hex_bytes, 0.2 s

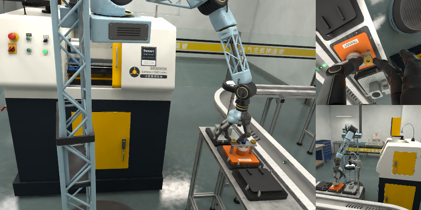R 468 692 1156, 0 100 0, -94 0 33, 24, tips 0 -26 175, 30 94 176, 0 22 178, -30 94 176. Base. Camera 799, 4 42 91, 100 -9 0

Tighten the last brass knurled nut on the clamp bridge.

8017FE7D880080078BEE080079D81780080080080087F827800800800800800800
